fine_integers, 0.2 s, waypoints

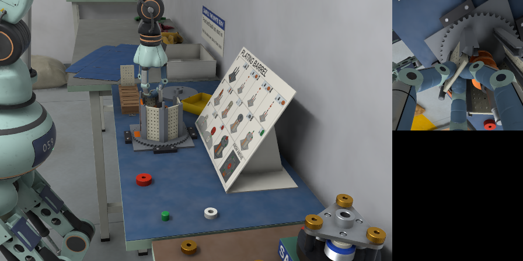R 347 93 125, -3 5 -100, 74 -67 -5, 1, tips 0 -10 146, 6 5 145, -6 5 145. Base. Camera 585 -1061 556, -8 90 -43, 99 10 3
34681,9296,12467,-28251,-12503,84,125,0,-973,14642,614,534,14547,-592,540,14531,0,0,0

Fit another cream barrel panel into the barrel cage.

34687,9297,10967,-28264,-12503,16,588,0,654,13724,-1092,-714,13283,1095,-663,13235,13,-19,0
